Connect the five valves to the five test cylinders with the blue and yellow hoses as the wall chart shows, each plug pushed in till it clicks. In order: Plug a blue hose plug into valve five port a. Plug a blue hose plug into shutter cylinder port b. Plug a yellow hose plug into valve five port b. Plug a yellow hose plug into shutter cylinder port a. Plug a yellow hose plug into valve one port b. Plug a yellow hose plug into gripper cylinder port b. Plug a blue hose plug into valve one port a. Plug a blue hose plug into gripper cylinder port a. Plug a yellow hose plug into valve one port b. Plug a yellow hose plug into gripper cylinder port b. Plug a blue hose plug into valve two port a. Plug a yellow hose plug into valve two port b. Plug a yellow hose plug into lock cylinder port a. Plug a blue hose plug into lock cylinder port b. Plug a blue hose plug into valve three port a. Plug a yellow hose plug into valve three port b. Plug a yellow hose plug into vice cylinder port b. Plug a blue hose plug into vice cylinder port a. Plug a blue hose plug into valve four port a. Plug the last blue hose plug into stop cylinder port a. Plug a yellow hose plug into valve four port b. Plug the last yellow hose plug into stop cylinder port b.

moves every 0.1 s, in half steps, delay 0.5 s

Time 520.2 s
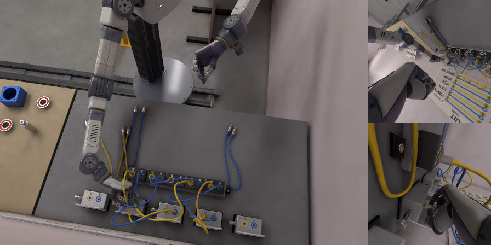C567 R437780277518543412598499519000t516537605i519558608m507545563r490543556l478542551e406750392 L512713380484496401586450488000t514454622i522449626m504451625r487449622l472447609e572691498

R498514498t506517490i504479487
R500502500t505513493i503484491
R500502500t501505498i501494498
R500502500t499499500i500501500
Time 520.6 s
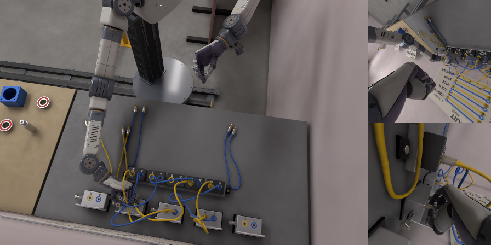C567 R437781277518543411598499519000t514538604i519559608m507545563r490543556l478542551e407750392 L512713380484496401586450488000t514454622i522449626m504451625r487449622l472447609e572691498

Rt499497501i500503500
Rt500496501i500504499
Rt502494500i500505499m500499505r500498504l500498504
Rt503495500i499503499m500499506l500499503
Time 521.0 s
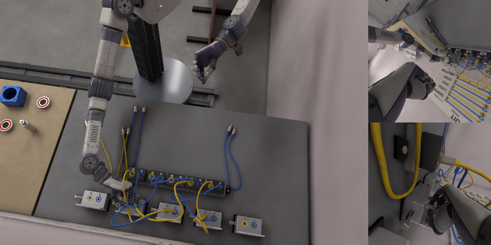C567 R437781277517544412598499519000t515537605i518559608m507545563r490543556l478542551e406751393 L512714380484497401585450487000t514454622i522449626m504451625r487449622l472447609e572691498

Rt503498501m500500507r500498506l501498506
R498496504t501494501i499505500m500500506l500500503
R495492516t499485504i498517505m500500505r500500504l500500503e471512518
R490484533t499482512i498524516r500500502l500500502
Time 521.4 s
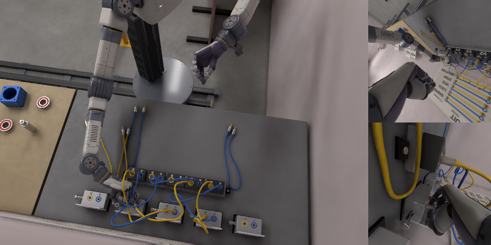C567 R437782277517544412598500519006t514533606i518563608m507545563r490543556l478542551e406751393 L512714379484497401585450487000t514454622i522449626m504451625r487449622l472447609e572691498

R481476555t499477516i499524516r500500502
R472466570t502482512i500514509r500500502
R463462582t500488505i500505502l501500501
R457460589r500499501
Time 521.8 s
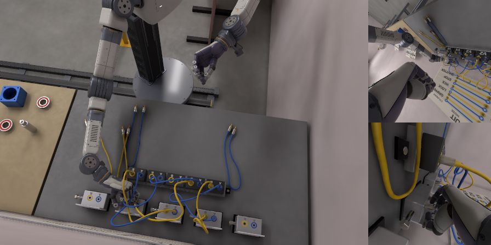C567 R437781278517544412598500519015t517526607i517568608m507544572r490541562l478540557e406752393 L512714379484497401585450488000t514454622i522449626m504451625r487449622l472447609e572691498

R454462593502500500500m500500501
R454462595504500498500t499499500l500499501
R462462599510504497500
R472464602518506497500
